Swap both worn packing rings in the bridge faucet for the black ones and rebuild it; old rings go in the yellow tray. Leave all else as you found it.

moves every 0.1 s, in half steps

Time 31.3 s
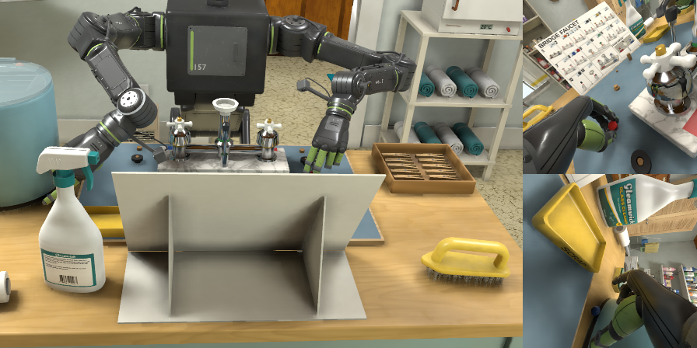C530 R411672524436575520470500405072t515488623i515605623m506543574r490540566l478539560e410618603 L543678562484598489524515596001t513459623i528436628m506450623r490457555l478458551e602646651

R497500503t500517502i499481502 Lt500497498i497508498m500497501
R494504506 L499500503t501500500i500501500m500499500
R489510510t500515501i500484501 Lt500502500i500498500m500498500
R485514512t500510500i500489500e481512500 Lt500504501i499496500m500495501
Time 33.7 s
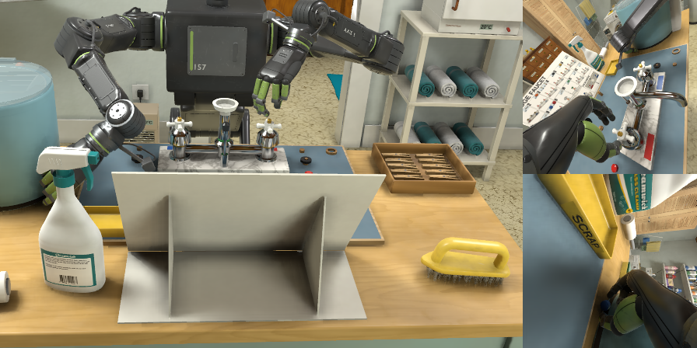C530 R404680527436575520470500405018t515524624i515570625m506543574r490540566l479539560e402621604 L516643573500600500561500579036t515479624i524428625m506428625r490460566l479461559e587628631

hold
hold
R498500501t500505500i500495500
R496504501501500502500
Ri500495500
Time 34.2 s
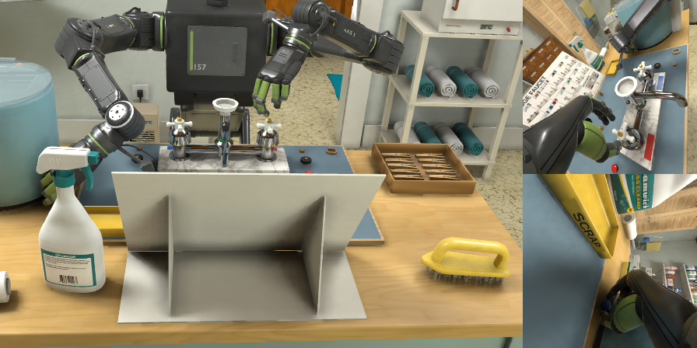C530 R403681527436574520470500405012t515528624i515566626m506543574r490540566l479539560e402622604 L516643573500600500561500579036t515479624i524428625m506428625r490460566l479461559e587628631

Rt500504500i500495500
R501498502t500503500i501495500
Rt500504500i501494500
Rt500499500i500498500
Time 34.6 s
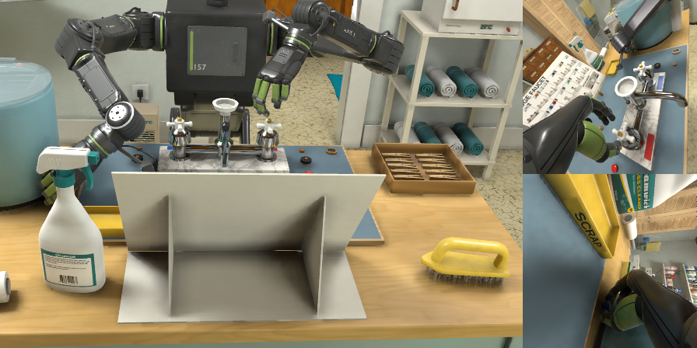C530 R404681527436574520470500405008t515530624i516562626m506543574r490540566l479539560e402622604 L516643573500600500561500579036t515479624i524428625m506428625r490460566l479461559e587628631

Rt500503499i500495498m500500499r500500499l500500499
Rt501508498i501491497m500500497r500500497l500500498
Rt501512496i501489496l501500497
R504492501t501512497m500500497r500500497
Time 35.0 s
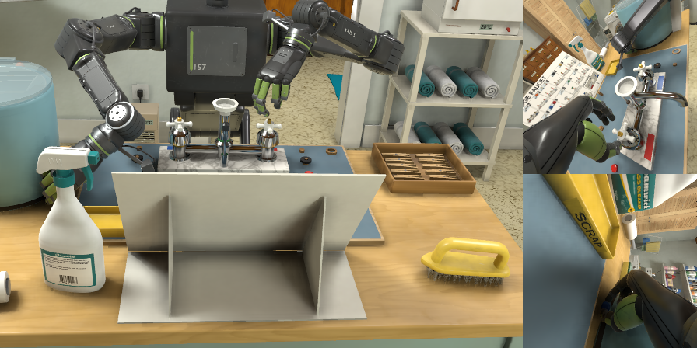C530 R404681527436574520470500405005t515531624i516559625m506543572r490540564l479539558e402622604 L516643573500600500561500579036t515479624i524428625m506428625r490460566l479461559e587628631

R511484501t501511497m500500497r500500497l501501497
R519474500500504500500t501506499i501495499m500500497
R529466498500510500500t500503499i500498499m500500497r500500497l500500498
R542466498500518500500m500500497l500500498
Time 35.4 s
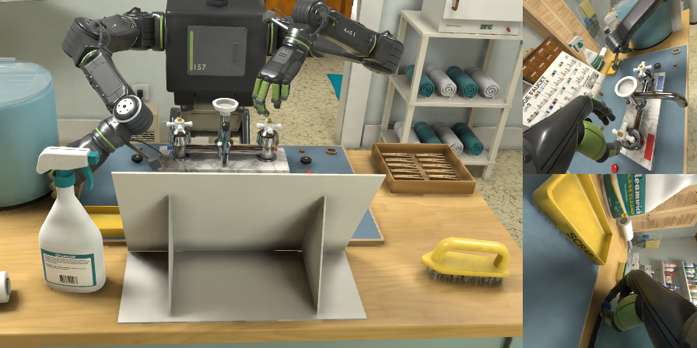C530 R409675526437574523465500406005t515532624i516560625m506544568r490540561l479539555e407621603 L516643573500600500561500579036t515479624i524428625m506428625r490460566l479461559e587628631

R554474498500526500500i500497499r499501498l500501498
R559490501500528500500i501496499l500501499
R560504503500526500500
R550514504500520500500
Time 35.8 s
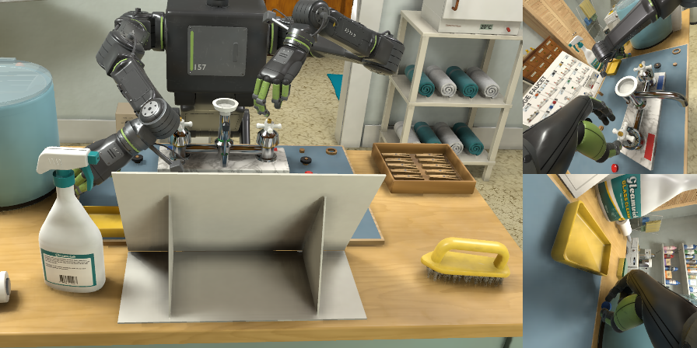C530 R422674526443574535448500415005t515532624i516560625m506544567r490541559l479540554e427626600 L516643573500600500561500579036t515479624i524428625m506428625r490460566l479461559e587628631

R535516505500514500500
R516514505498508501500
R506510506
R498506505
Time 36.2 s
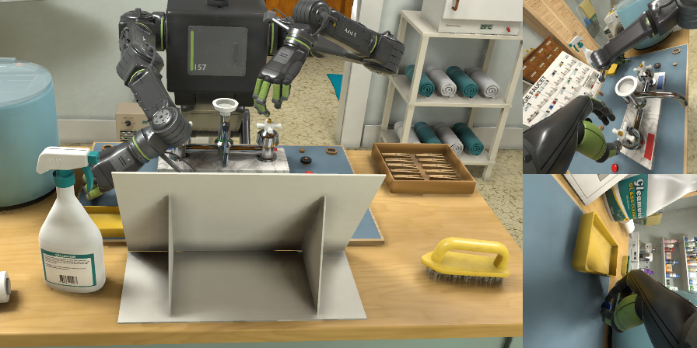C530 R426677527445574537444500417005t515532624i516560625m506544567r490541559l479540554e438633600 L516643573500600500561500579036t515479624i524428625m506428625r490460566l479461559e587628631

hold
R497500503
Rt502504499
hold
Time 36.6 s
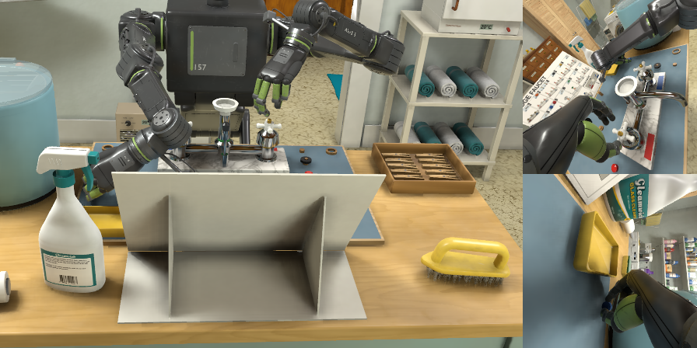C530 R426678527444574537444500417005t515532623i516559625m506544567r490541559l479540554e438633600 L516643573500600500561500579036t515479624i524428625m506428625r490460566l479461559e587628631

hold
Rt501502500i500498500
Rt499500500i500500501
Rt499498500i500502500e504512499
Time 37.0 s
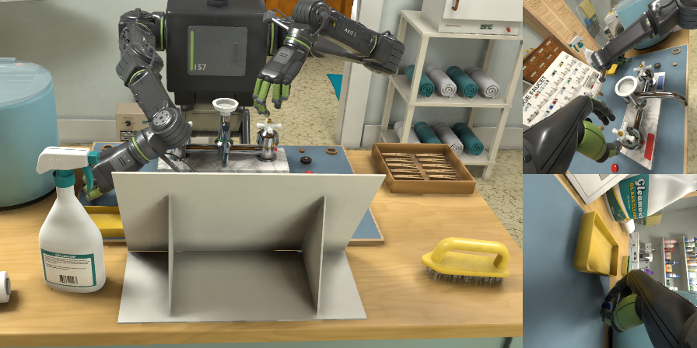C530 R426678527444574537444500417005t515531624i516560626m506544567r490541559l479540554e438633600 L516643573500600500561500579036t515479624i524428625m506428625r490460566l479461559e587628631

Rt500496500i500504500 Le500498500
R498500505t500489500i500512499m500500502r500500502l500500501
R497498503500500500500i499513500r500499503l500500502
Rt500494501i499509500m500500502r500498503
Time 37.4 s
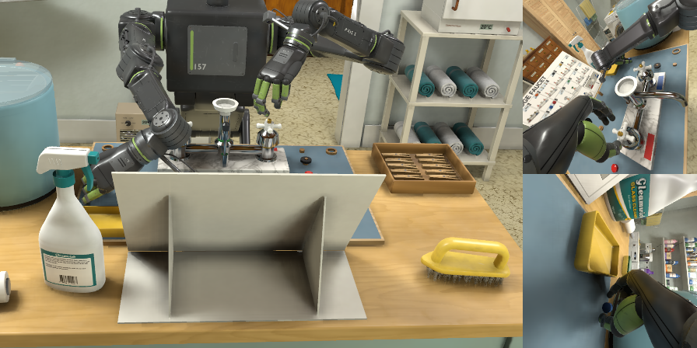C530 R425678527444574538444500417018t515523624i516569625m506543568r490541561l478540555e438634600 L516643573500600500561500579036t515479624i524428625m506428625r490460566l479461559e587627631

Rm500500505r500499503l500500502
Rm500500505
Rr500500502l500500502e499510498
R497496503500494500500m500500502r500500502
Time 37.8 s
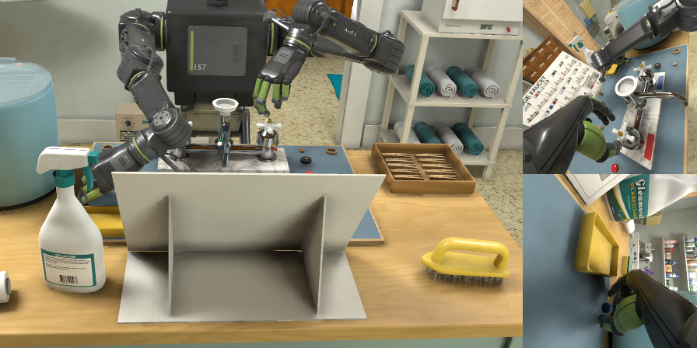C530 R426678527444574537444500417022t515521625i515573625m506543573r490540564l478540557e438635600 L516643573500600500561500579036t515479624i524428625m506428625r490460566l479461559e587627631

R498498505499484498500l500500502
R496494506497478497500t500499500
R496494508498472494500r500501501
R499496509498468494500l501499501
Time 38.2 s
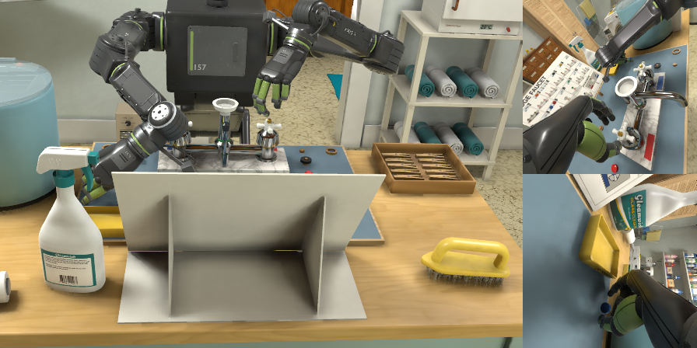C530 R425678527440576526460500408023t515521625i515573625m506543574r490540566l478540559e422628600 L516643573500600500561500579036t515479624i524428625m506428625r490460566l479461559e587627631

R499496509497468492500
R498496507497468492500
R498496505498466494500
R498498507500466494500 L499498503
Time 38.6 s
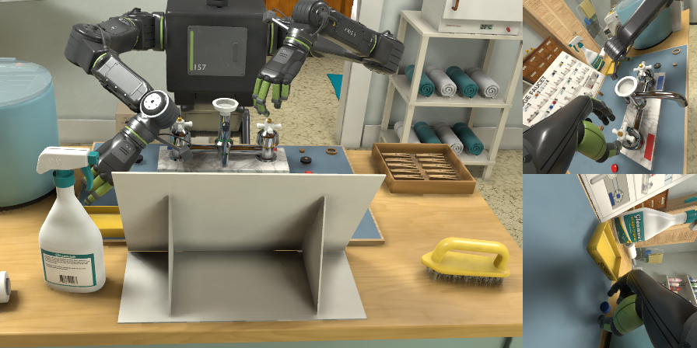C530 R425677528439578511481499402023t515521625i515573625m506543574r490540566l479539559e408624602 L516643573500600500561500579036t515479624i524428625m506428625r490460566l479461559e587627631

R498498505501478496500e463502509
R499498503
hold
hold
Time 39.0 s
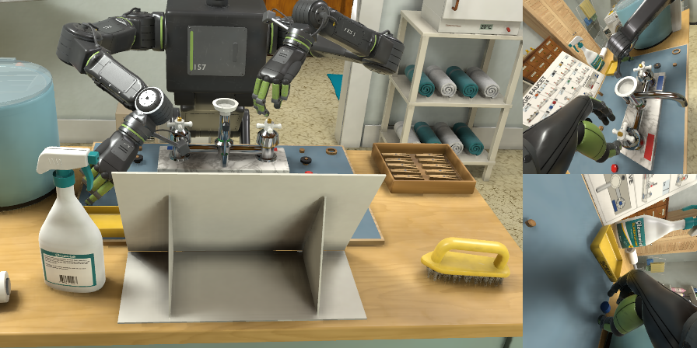C530 R425678528440580506491500400023t515521625i515573625m506543574r490540566l479539559e403624603 L516643573500600500561500579036t515479624i524428625m506428625r490460566l479461559e587627631

hold
Re505486502
R501496502e510472505
Re518464504
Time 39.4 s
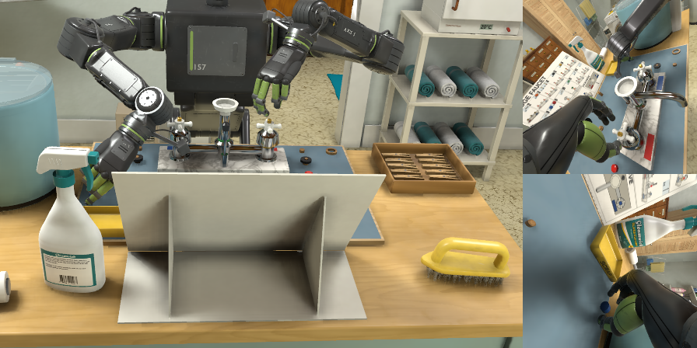C530 R425678528440580506491500400023t515521625i515573625m506543574r490540566l479539559e404621603 L516643573500600500561500579036t515479624i524428625m506428625r490460566l479461559e587627631

Re521462506
Re523464505
Re525464506
hold
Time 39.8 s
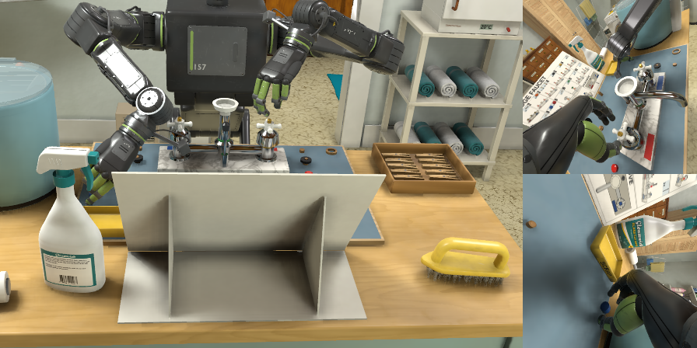C530 R425678528440579506491500400023t515521625i515573625m506543574r490540566l479539559e408613605 L516643573500600500561500579036t515479624i524428625m506428625r490460566l479461559e587627631

hold
hold
R500500506t500504500i500498500
R499502509499500498500t500506500i500495500
Rt500506500e489508499
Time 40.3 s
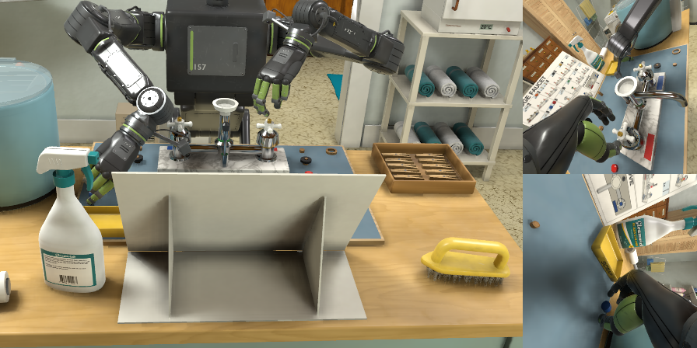C530 R425678528440580506491500400021t515522625i515573625m506543574r490540566l479539559e408612605 L516643573500600500561500579036t515479624i524428625m506428625r490460566l479461559e587627631

Rt500506500i500495500
Rt500505500i500495500e493514498
R501498502t500505500i500495500
Rt500505500i500495500e493514498
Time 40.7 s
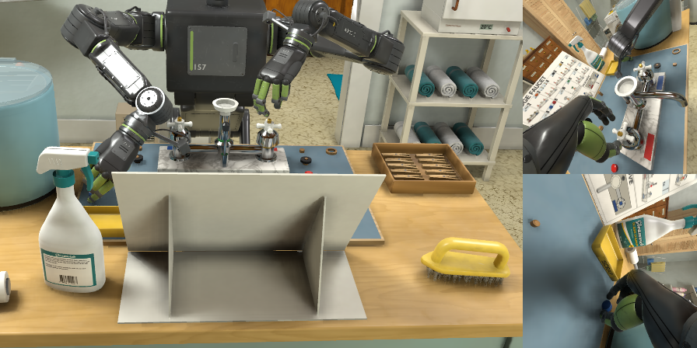C530 R425678529440580506491500400011t515529625i515566626m506543574r490540566l479539559e407614605 L516643573500600500561500579036t515479624i524428625m506428625r490460566l479461559e587628631

R499496503t500505500i500495500
R499492503t500505500i500495500
R499484503499500498500t500503499i500497499
R503480508497500486500t501507497i501493497m500500499r500500499l500500499
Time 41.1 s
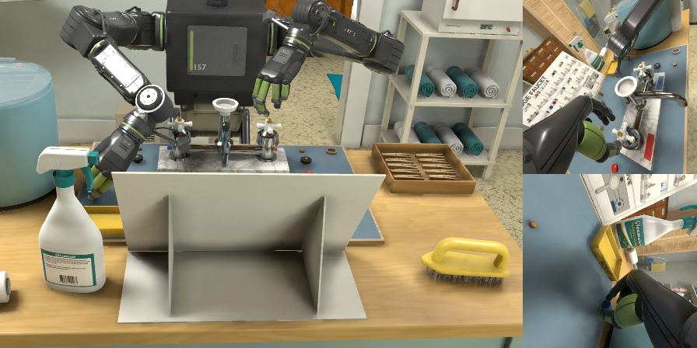C530 R425677529441580506491500400006t515532625i515563626m506543574r490540566l479539559e405614605 L516643573500600500561500579036t515479624i524428625m506428625r490460566l479461559e587627631

R505480513497500473500t501511496i502489496m500500497r500500497l501500497
R506480519495502468500t501512496
R508482523495502468500m500500497r500500497
R513486525497502467500m500500497r500500497l501500498
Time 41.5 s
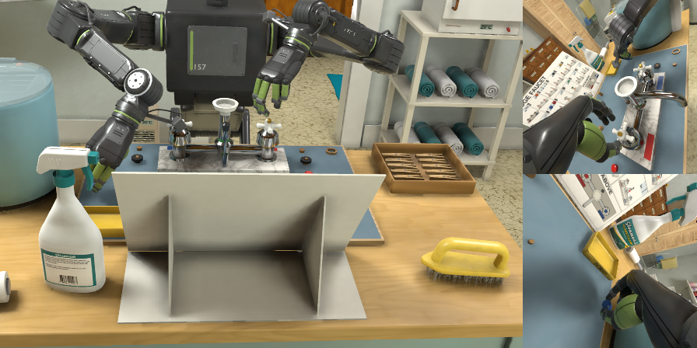C530 R427674532456590504490499401004t515533624i516562625m506543571r490540563l479539557e396612608 L516643573500600500561500579036t515479624i524428625m506428625r490460566l479461559e587627631

R514488527497502467500m500500497l500500498
R514488527497502465500m500500497r500500497l500500498
R514490529497502465500m500500497r500500497l500500498
R517494530495502468500
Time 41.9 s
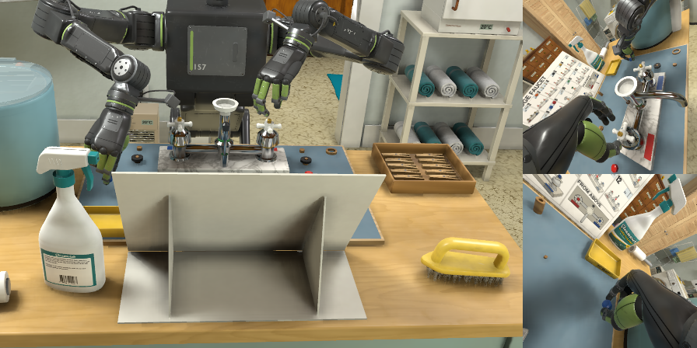C530 R431672538483599502488500401004t515533624i516562625m507544567r490540560l479539554e386613613 L516643573500600500561500579036t515479624i524428625m506428625r490460566l479461559e587627631

R517496532495502468500m500500497r500501497l500501498
R517500530495502468500
R515504531497502467500
R514506529497502465500m500501498r500501499l500501499
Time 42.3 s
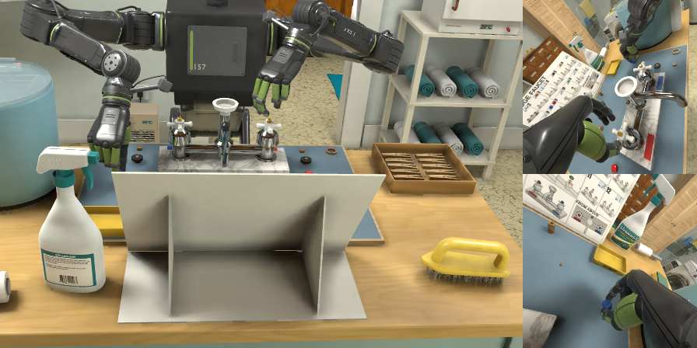C530 R436672544507600499487500401004t515533624i516562625m507544565r490541557l478540552e376616618 L516643573500600500561500579036t515479624i524428625m506428625r490460566l479461559e587627631

R514506527495502466500
R513508525495502468500
R510510524495502468500m500501499r499501499l500501499
R509512520495502468500
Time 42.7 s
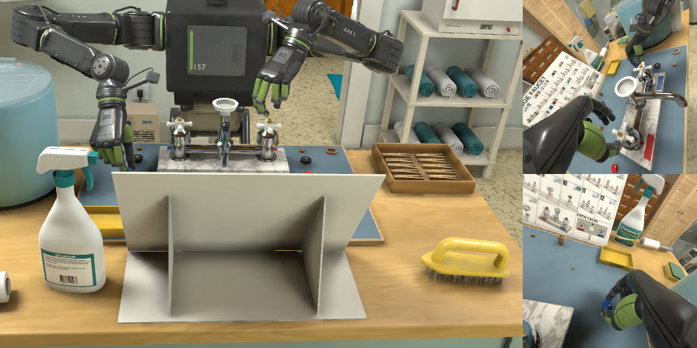C530 R439674549528596496485500401005t515533624i516562625m507545563r490541557l478541552e368622624 L516643573500600500561500579036t515479624i524428625m506428625r490460566l479461559e587627631

R506512517494502470500
R503512509495502480500
R501512504499500492500
R501508504
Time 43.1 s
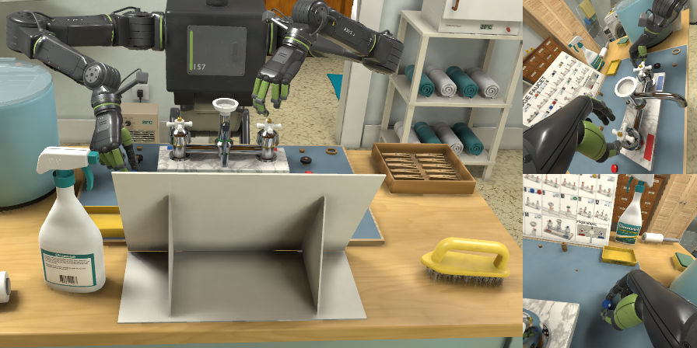C530 R441677551545589492484500401005t515533624i516562625m507545562r490542556l478542551e364627628 L515643573500600500561500579036t515479624i524428625m506428625r490460566l479461559e587627631

R501504502
hold
hold
hold
